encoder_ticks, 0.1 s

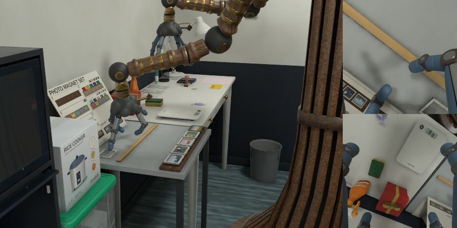R joints 35 52 -73 83 50 -99 -51, 745 -177 302, 0 0 -100, 0 100 0, 195, tips 0 -110 179, 109 0 179, 0 109 179, -109 0 179. L joints -34 34 85 71 -24 -85 -37, 640 313 47, 2 -22 -98, -99 -10 0, 53, tips 0 36 167, 146 0 158, 0 -37 166, -146 0 157. Torso joints 597. Base. Camera -343 1548 631, 50 -81 -30, -85 -53 0
2441,2644,1217,2992,2617,925,1473,195,0,-110,179,109,0,179,0,109,179,-109,0,179,1662,2437,3010,2860,1770,1080,1631,53,0,36,167,146,0,158,0,-37,166,-146,0,157,597,0,0,2048

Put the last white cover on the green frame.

2440,2644,1217,2992,2617,924,1473,195,0,-110,179,109,0,179,0,109,179,-109,0,179,1698,2439,2993,2857,1743,1078,1638,53,0,36,167,146,0,158,0,-37,166,-147,0,156,597,0,0,2048
